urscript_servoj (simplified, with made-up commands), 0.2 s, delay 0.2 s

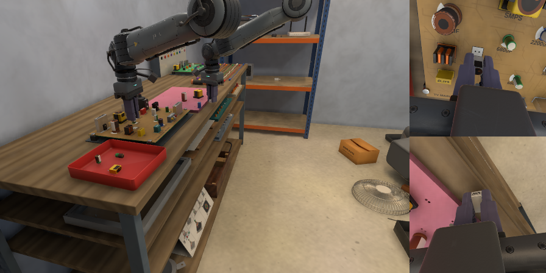R joints -29 -4 -13 97 26 -66 90, 219 -168 791, 1 0 -100, -97 25 0, 13. L joints -14 6 -3 94 -28 -78 42, 327 228 829, 0 0 -100, 18 -98 0, 13. Torso joints 626. Base. Camera -276 832 1127, 43 -80 -43, -89 -46 -3
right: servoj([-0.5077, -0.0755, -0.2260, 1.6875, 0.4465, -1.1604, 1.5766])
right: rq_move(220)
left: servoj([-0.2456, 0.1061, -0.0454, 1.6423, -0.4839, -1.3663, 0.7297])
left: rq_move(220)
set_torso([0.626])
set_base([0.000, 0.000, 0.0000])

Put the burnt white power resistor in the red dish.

right: servoj([-0.4963, -0.0723, -0.2353, 1.6868, 0.4577, -1.1714, 1.5753])
right: rq_move(254)
left: servoj([-0.2711, 0.0895, 0.0007, 1.6851, -0.5127, -1.3895, 0.7130])
left: rq_move(254)
